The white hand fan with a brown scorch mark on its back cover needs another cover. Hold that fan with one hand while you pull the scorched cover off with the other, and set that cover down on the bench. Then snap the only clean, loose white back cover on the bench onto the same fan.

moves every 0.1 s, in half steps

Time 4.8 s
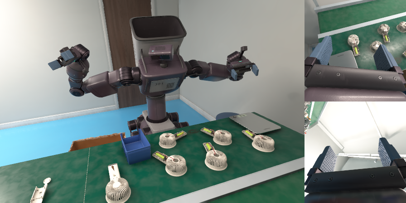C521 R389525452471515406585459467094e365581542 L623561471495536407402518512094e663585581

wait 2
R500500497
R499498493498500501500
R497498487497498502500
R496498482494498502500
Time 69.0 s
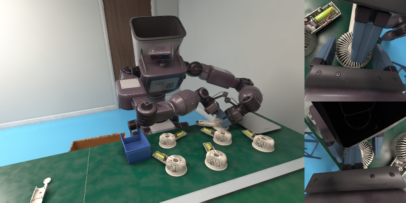C521 R597620468567572482474500404000e490591435 L592627470423561520525500597079e661599541

R502500499500500500500 L502502499500500500500
hold
hold
hold
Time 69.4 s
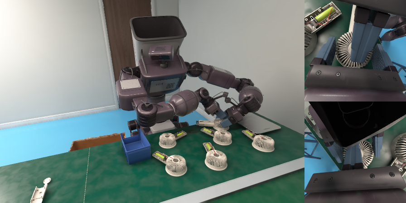C521 R597620468567572482474500404000e490591434 L593627470423560520525500597079e661599541

hold
R478496504500500500530
R457492511501500502540 L500502500500500500510
R447496514504500515540
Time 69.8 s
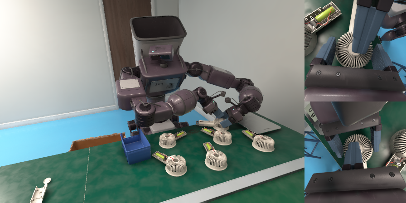C521 R593618469567572482474500403003e488590433 L593627470423561520525500597079e661599541

R450506514507500528540
R454512513510498535534 L500502500
R459516509511498537500 L497504500
R465518507510500538500 L490510503
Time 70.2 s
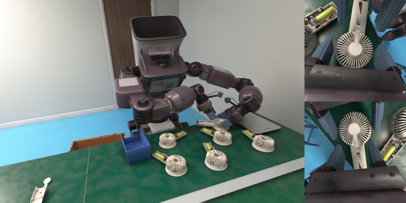C521 R583620471550586487474500403052e487585431 L592627470423561520525500597089e661599541

R470518511510500538500 L482516506
R473516508510500538500 L475518507500500497500
R475516507510500538500 L475516507500500497497
R479518506510498538500 L484514505
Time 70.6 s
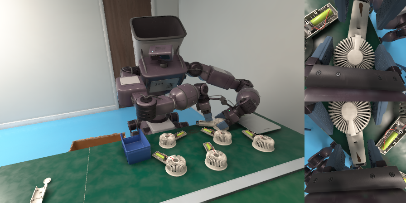C521 R578623473525597493474500403052e491581432 L588630471424562520525500597089e660601541

R484518505511498537500 L492510503
R491520502510500533500 L500506500500500500460
R498520501507500525500 L500506500500500500460
R503512500504500515500 L500506500500500500490
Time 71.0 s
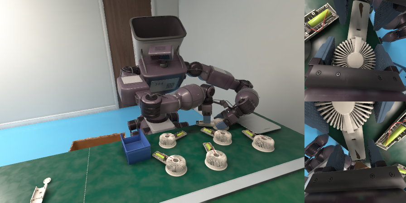C521 R575627473502600499474500403052e497580434 L587631471424562520525500597082e660601541

L500506500500500500490
L498510501500500500490
L496516501
L494520502
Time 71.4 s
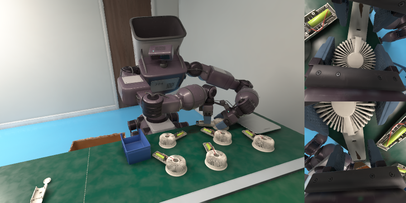C521 R576627474500600500474500403052e498580435 L587631471424562519525500597082e660601541

L492526503
L491530502
R500502497 L490536503
hold
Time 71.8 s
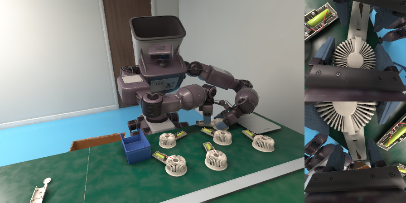C521 R575627474500600500474500403052e498580435 L587631471424563519525500597082e660601540

hold
hold
hold
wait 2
R503498495
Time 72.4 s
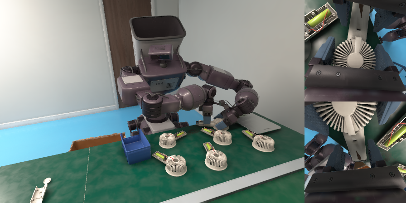C521 R575628474500600500474500403052e498581435 L587631471425563519525500597082e660601540

R505496493
hold
hold
hold
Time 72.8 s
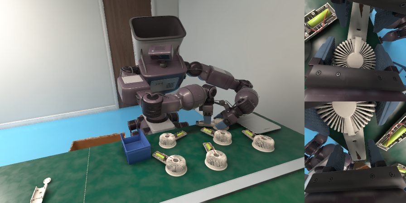C521 R576627474500600500474500403052e498580435 L587631471425563519525500597082e660601540

R505510493
R511518491
R514522492
R512518493
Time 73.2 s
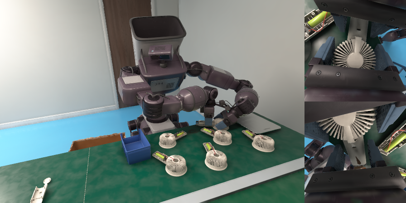C521 R577630473500600500474500403052e499582435 L587631471424563519525500597082e660601540

R506512495
R503506495501500502460
R502504496501500502460
R502502496500500500460
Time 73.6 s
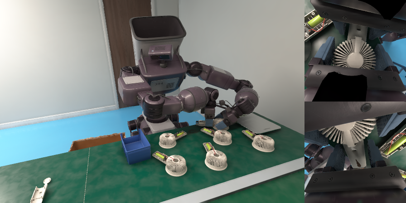C521 R578631472499600500474500403049e500582436 L587631471424563519525500597082e660601540

R500502497
R500502497500500500460
R500502497500500500490
R500502497500500500490
R500502497500500500490
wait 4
R505500496
R502488496
R476428501
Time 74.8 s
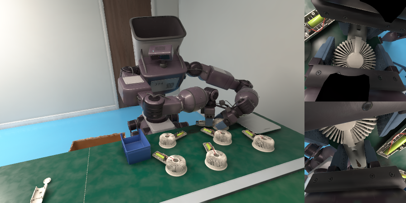C521 R578631473500600500475500403038e500582436 L587631471424563519525500597082e660601540

R446368509
R443372512500500500469
R466446509
R490492500
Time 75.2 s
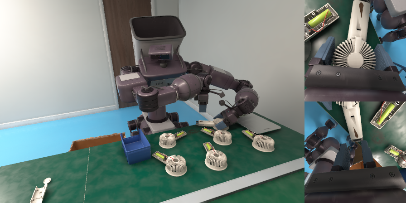C521 R569611475500600500475500403028e494572431 L587631471424562519524500597082e660602540

R505506496500500500500 L502504496500500500500
hold
R505504496
hold
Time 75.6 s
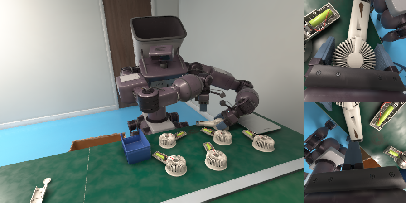C521 R570611474500600500475500403000e495572431 L587631471424562519524500597082e660602540

hold
R507518499498500501540 L500510500
R514528499494500502540 L498512501
R519536498492500503540 L497516502
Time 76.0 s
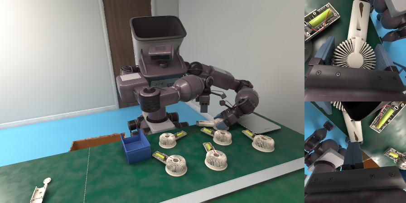C521 R571613474500600497475497403000e496572432 L587631471424562519524500597082e660602540

R520538497494500502540 L496520501
R520540497494500502539 L494524502
R520540497494500502500 L494528502
R518540496494502502500 L492532503
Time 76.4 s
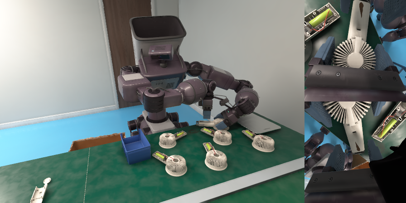C521 R575620474498600492475492404052e500574434 L587631471424562519524500597082e660602540

R515538496494502502500 L490534503
R512534496 L490536503
R508526497498500501500
R502516496
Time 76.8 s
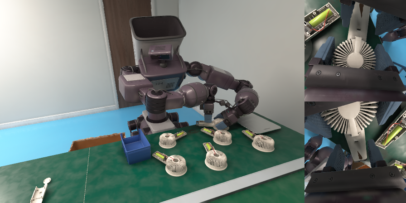C521 R577627474497599489474489404052e503577436 L587631471425563519524500597082e660602540

hold
hold
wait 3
R502504496
hold
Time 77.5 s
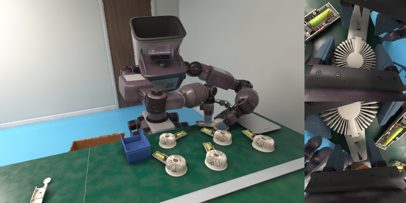C521 R577627474497599489474489404052e503577436 L587631471425563519524500597082e660602540

hold
R502502499
hold
R502504496500500500497
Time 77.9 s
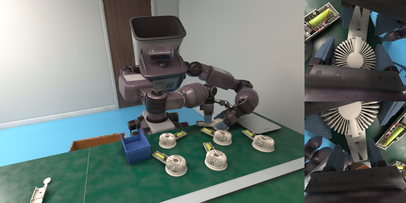C521 R577627474497599489474489404052e503577436 L587631471425563519524500597082e660602540

R502514493
R503526490
R504532489
R504530489
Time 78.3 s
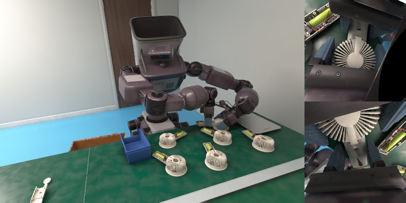C521 R577632473497599489474488404049e503579436 L587631471425563519524500597082e660602540

R502520493498500501500
R502508496498500501460
R503502498500500500460
R503502500502500499461
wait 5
R503500500497500500500
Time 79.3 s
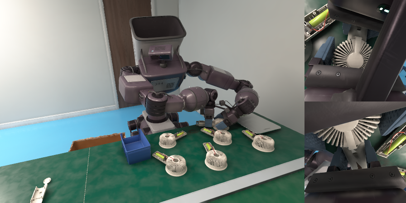C521 R577634472496599488474487404039e503580437 L587631471425563519524500597082e660602540

R503498500496500501500
hold
hold
R503496500494500502500
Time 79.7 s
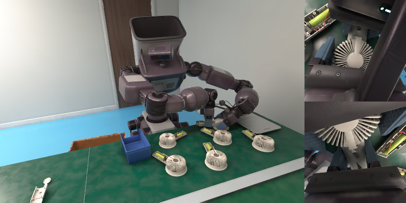C521 R577634472496599487475487404039e503580437 L587631471425563519524500597082e660602540

R503494500491500502500
hold
hold
R503494500496500501500
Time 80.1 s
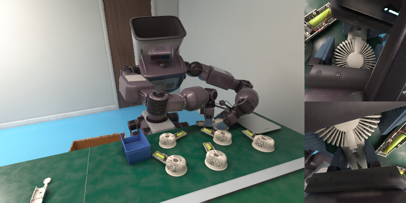C521 R577633472495599484475484405039e504579437 L587631471425563519524500597082e660602540

R503494500494500502500
R503494500494500502500
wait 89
R503498500500500500500
R503502500503500500511
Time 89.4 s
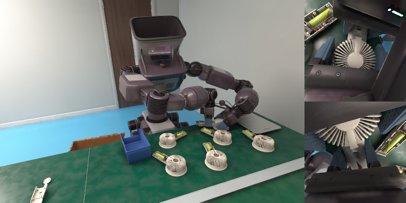C521 R577633472495598482475481405039e505578437 L587631471425563519524500597082e660602540

hold
hold
hold
hold
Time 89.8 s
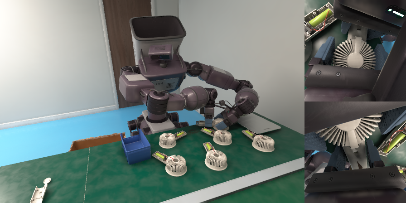C521 R577633472495598482475482405047e505578437 L587631471425563519524500597082e660602540

hold
R500500497
R496486498504500499500
R493472501510500497500
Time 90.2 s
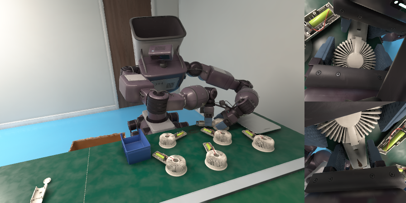C521 R577631472495599484475484405050e504578437 L587631471425563519524500597082e660602540

R490468500523500494503
R491476502534500491500
R495488497540500489500
R499494496541498491500
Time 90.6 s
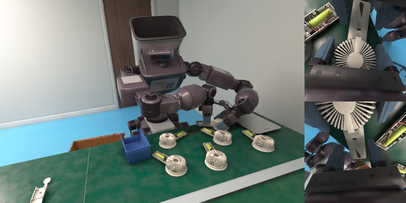C521 R575626473502600508475508404053e496580434 L587631471425563519524500597082e660602540

R499496493541498491500
R499496493543498489500
R499496493543498489500
R501496492543498489500
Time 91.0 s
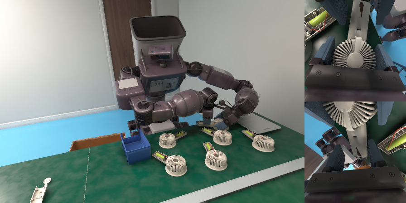C521 R575625472509593537478538410053e488588433 L587631471425563519524500597082e660602540

R501496492541498491500
R501496492541498491500
R502498493539498492500
R507502492535498493500
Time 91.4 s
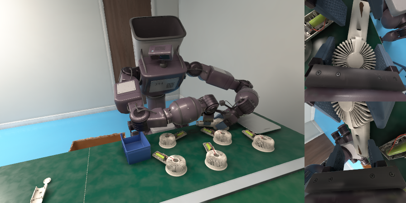C521 R575623471514578561483563424053e483597434 L587631471425563519524500597082e660602540

R511508494531498494500
R515510496525498496500
R512510496515498496500
hold
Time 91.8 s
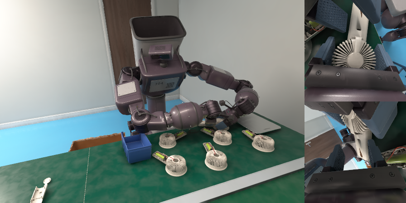C521 R577624471515569571486573433053e484602437 L587631471425563519524500597082e660602540

R499510498503500500500
hold
hold
Re500480490
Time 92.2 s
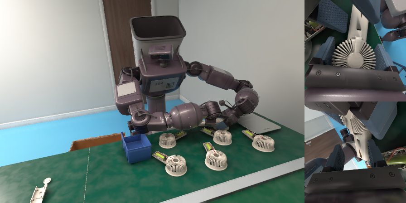C521 R577624471515568572486573433053e484602437 L587631471425563519524500597082e660602540

Re498458481
R503500495e500440474
Re501438476
Re502440480
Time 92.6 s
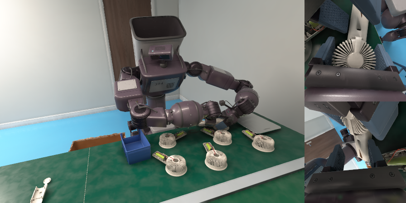C521 R577624471515568572486573434053e483593433 L587631471425563519524500597082e660602540

Re503452488
hold
hold
R500506497
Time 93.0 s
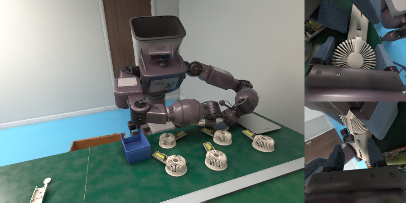C521 R577624471515568572486573434053e484586431 L587631471425563519524500597082e660602540

hold
hold
R502510496
R503516498
R503518498
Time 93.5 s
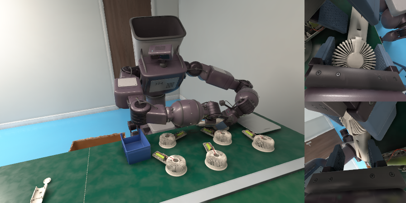C521 R577625471515568572486573433053e484587432 L587631471425563519524500597082e660602540

R502516499
R503512500
R504510505
hold
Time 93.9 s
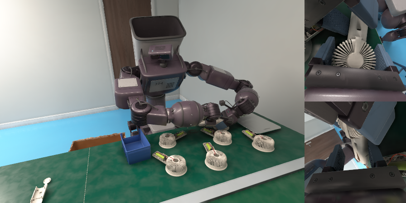C521 R577627472515568572486573433053e484588432 L587631471425563519524500597082e660601540

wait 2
R502502503
R503502508 L490536500
R505500509
R504500512 L489538499
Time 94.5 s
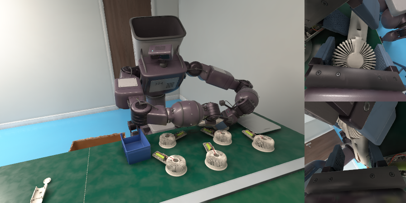C521 R577627472516569571485573433054e484588432 L587631471425563519524500597082e660602540

hold
R504504512
R504504512
hold
hold
R504502512
R504500512
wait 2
R504498512
R504496512
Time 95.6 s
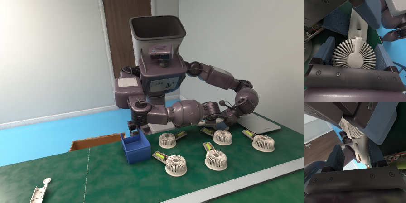C521 R577627472516570570484572432055e484587432 L587631471425563519524500597082e660602540

R504496512506496498497
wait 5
R506494513
R504492515
hold
hold
hold
R506490513
